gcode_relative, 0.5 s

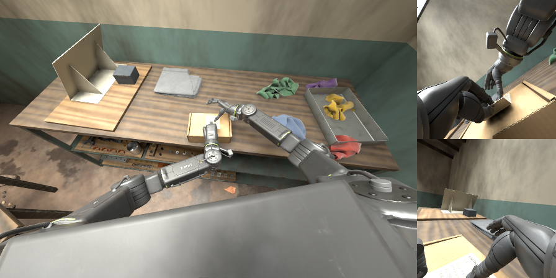R 605 -108 909, 15 70 -70, 86 25 44, 81, tips 13 -10 103, 18 89 104, 4 89 105, -11 90 103, -24 88 86. L 503 -97 904, 68 -13 -72, -72 3 -69, 0, tips 12 -33 104, 20 -42 105, 5 -44 105, -9 -36 47, -18 -35 43. Base. Head -9 60. Camera 120 -12 1480, 49 -8 -87, -16 -99 0

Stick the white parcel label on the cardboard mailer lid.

T1 G91 G1 X-1.1 Y-0.6 Z-4.3
T1 M100 (thumb) -1.2 -0.1 -0.4
T2 G91 G1 X-0.3 Y-0.1 Z0.2
